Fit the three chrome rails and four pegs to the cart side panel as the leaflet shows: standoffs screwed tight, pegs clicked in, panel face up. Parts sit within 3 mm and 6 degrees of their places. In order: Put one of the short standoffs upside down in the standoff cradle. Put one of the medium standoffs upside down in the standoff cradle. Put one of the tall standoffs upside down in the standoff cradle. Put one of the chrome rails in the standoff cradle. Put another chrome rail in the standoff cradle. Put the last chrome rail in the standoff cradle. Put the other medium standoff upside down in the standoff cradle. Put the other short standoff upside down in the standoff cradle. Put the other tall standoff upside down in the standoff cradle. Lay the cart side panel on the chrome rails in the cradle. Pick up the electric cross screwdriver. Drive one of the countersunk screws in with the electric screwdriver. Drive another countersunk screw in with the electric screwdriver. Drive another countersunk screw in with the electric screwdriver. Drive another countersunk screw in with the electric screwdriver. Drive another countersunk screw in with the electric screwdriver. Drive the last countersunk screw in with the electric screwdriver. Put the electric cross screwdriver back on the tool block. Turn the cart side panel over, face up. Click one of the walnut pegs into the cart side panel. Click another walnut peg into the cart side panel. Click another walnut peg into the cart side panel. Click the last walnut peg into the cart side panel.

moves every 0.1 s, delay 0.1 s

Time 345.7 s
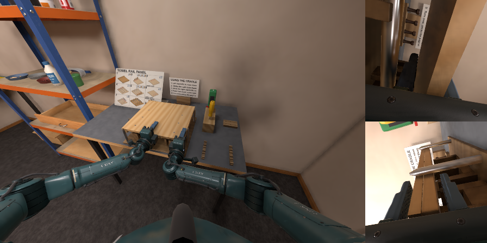C538 R504612368525500597501600500039e557597286 L463610382524500597500400500022e401586277 E500538

R500500500500500500461
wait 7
R500501500
hold
hold
R500499500501500500500 L500499500501500500500
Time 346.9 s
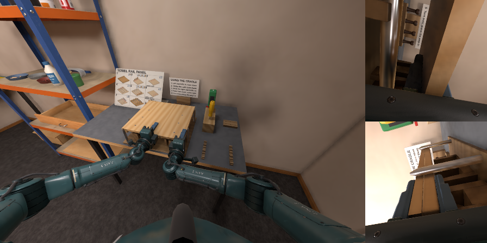C538 R504612368525500597501600500028e557597286 L463610382524500597500400500012e401586277 E500538

R499496501502500500500 L500496501503500499500
R499493501503500500500 L500493501
R499489501504500499500e500495505 L500490501504500499500
R499486500 L500488501505500499500
R500482500 L500485501
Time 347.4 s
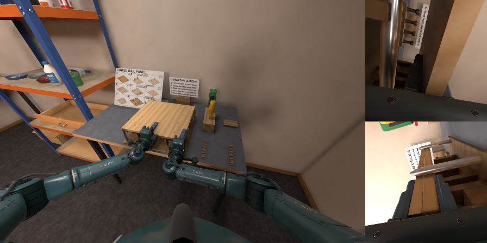C538 R504611367525500597501600500028e558596286 L463609381524500597500400500012e400586276 E500538

R500480500 L500484501
R500486500 L501486501
R500486500505500502500 L501485501506499501500
R500488500
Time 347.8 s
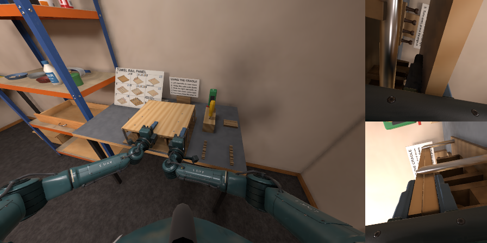C538 R504609367525500597504600499028e559596286 L463608381524500597498400500012e400586276 E500538

R500492500 L501485501
R500496500506500502500
R500500500 L501484502
R500502499
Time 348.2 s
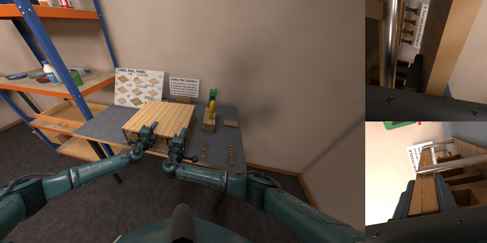C538 R504610367525500597502600500028e558596286 L463608381524500597499400500012e400586276 E500538

R500503499
L501489501506500499500
R500505499
R500502499502500499500
R499499500 L500492501503500499500
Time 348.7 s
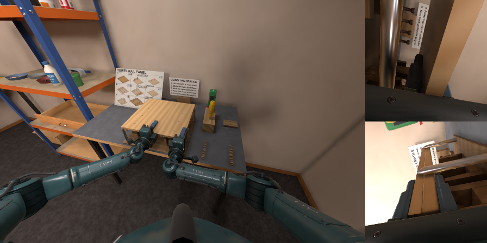C538 R504609368525498597501600502028e558596286 L463607382524498597500400498012e400586277 E500538

R499496500
R499497500502500500500 L500492501503500499500
hold
hold
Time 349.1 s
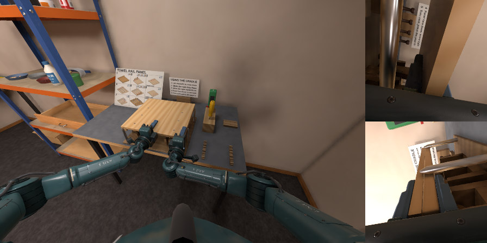C538 R504608368525499597502600501028e559596287 L463606382523499597500400499012e400585277 E500538

L500495500
hold
R499499500 L500493500
R499497500 L500492500503500500500
R499495500 L500490500
R499494500 L500488500
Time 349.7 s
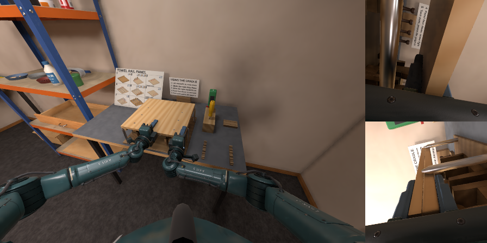C538 R504607368525500597502600500028e559595287 L463605382523500597499400500012e399584277 E500538

R500493500 L500487500
R500492500504500501530 L500485499
R500492500503500501500 L500485499
R500494499 L500486500
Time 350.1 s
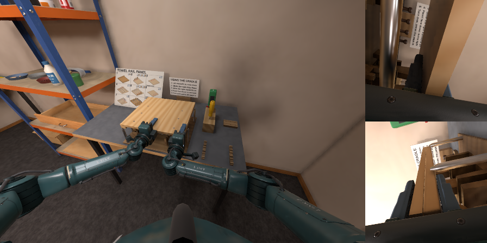C538 R503603368525498597501600501041e559595288 L463602382524501597501400501012e398583277 E500538

R501494499500500500500 L500484500
R501493499499500500500 L500484500e500498501
R500492497 L501482499506500498500e500498501
R499491493499500500500 L501482500507500498500e500499501
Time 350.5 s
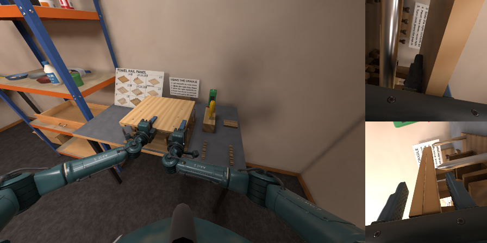C538 R503600368525499597501600501058e560594288 L463598382523500597500400500012e397581278 E500538

R497490486 L501483499508500498500
R495489478 L500484499
R492489469e499503497 L500483499
R491488463e498503497 L500482500
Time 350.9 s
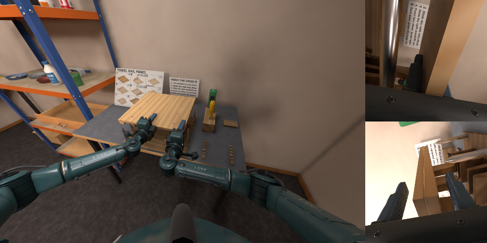C538 R501596360525500597501600500058e560595287 L463593382523498597500400498012e396579278 E500538

R491487461 L501482499506500498500
R491487463500501501500e492510490 L501482499506500498500
R492488468e490514485 L500483500
R494490475e491514485 L500484500
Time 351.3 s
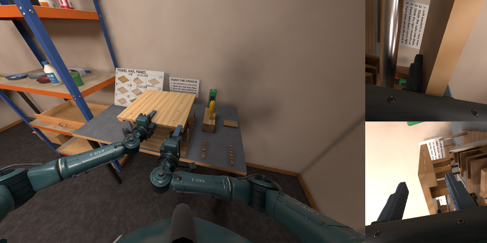C538 R497591345525501597500600499058e558599283 L463589382523496597499400496012e395577279 E500538

R497494486e495509490
hold
R500499499
hold
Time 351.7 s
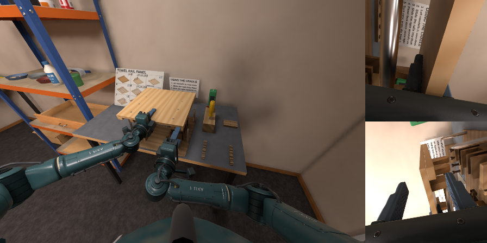C538 R497590341525500597501600499058e557601281 L463587382523496597499400496012e395577279 E500538

hold
hold
L501492499
R500499498 L501490499
R500498498 L501490498
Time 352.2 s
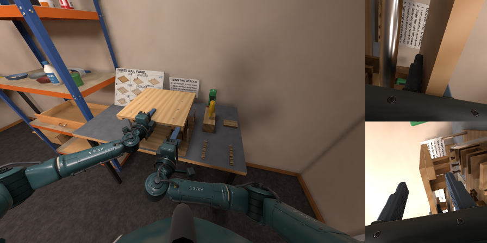C538 R497590341526500597501600500058e556601281 L463587382523496597499400496012e395577279 E500538

L500492498506500499500
L500493499
hold
hold
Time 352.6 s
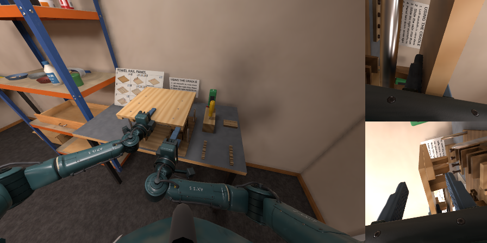C538 R496589341526500597501600500058e556601281 L463586382524495597500400495012e395577279 E500538

hold
R510488500499492492478 L501491499505500498500
R520476501499484483500 L501488499507500498500
R528470502498477476500 L501482499510499499500
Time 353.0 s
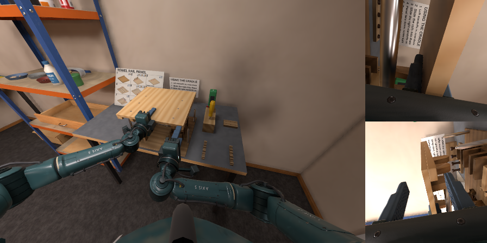C538 R501585341515499599512599499047e566598283 L463585382524494597499400494012e395577279 E500538

R528469502498473472500 L500478499513499499500
R529470502500470471500e589447502 L499473498516499499500
R530474501501469472500 L500468497519499500500
R532478501504469473500 L500463496521497502500
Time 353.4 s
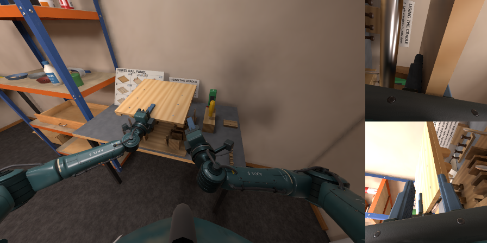C538 R513573343473503596550586511036e602578284 L463577381523478595500403478012e396579278 E500538

R533480502508470475500 L499462495522496504500
R537482504515472476500 L498460493525495505500e503497505
R539484505520475477500 L498459492526494506500e503495506
R535490504518482480500 L498464492523494505500e503497504
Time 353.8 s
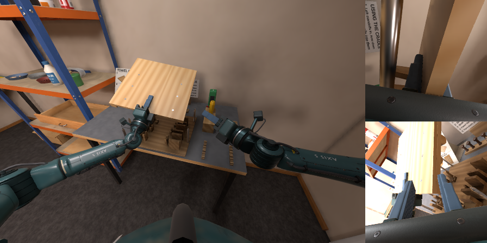C538 R528565345438502579564558549036e627556264 L462563379520453586511414450012e397578280 E500538

R527495504514490484500 L499474494518494504500e504500503
R521496504512494487500 L499480495515494504500
R520496504512495488500 L499480494514495504500
R525497505512495484500 L499477492516494504500
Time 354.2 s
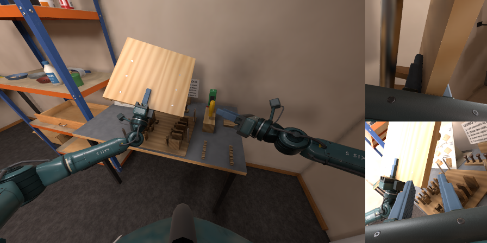C538 R538562346429502571567533566036e631556255 L462555377518439577522426437012e399578281 E500538

R538501509511496475500 L498472489522489507500
R547503512508495467500 L497468487526483510500
R548506512499494463500e504480496 L497468485526480511500
R546510510490495462500 L496473484525478511500
